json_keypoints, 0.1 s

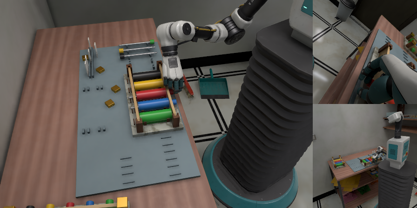R 416 -228 875, 0 0 -100, 34 94 0, 14, tips 15 32 124, 23 61 125, 6 62 125, -10 40 66, -21 39 60. Base. Camera 873 416 1621, -34 -59 -73, -86 50 -1
{"arm": {"points": [416.0, -227.7, 994.8, 409.9, -244.0, 874.8, 421.4, -211.9, 874.7], "thumb": [14.5, 32.2, 124.4], "index": [23.3, 61.1, 125.1], "middle": [6.3, 61.6, 125.4], "ring": [-9.8, 40.4, 66.2], "little": [-21.5, 39.2, 59.7]}, "base": [0.0, 0.0, 0.000]}

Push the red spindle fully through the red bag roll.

{"arm": {"points": [413.4, -230.5, 1013.5, 406.5, -247.4, 893.6, 419.6, -213.9, 893.5], "thumb": [15.0, 31.7, 124.4], "index": [23.3, 62.1, 125.1], "middle": [5.8, 62.8, 125.3], "ring": [-9.9, 40.4, 66.3], "little": [-20.8, 39.3, 59.1]}, "base": [0.2, 0.0, 0.000]}
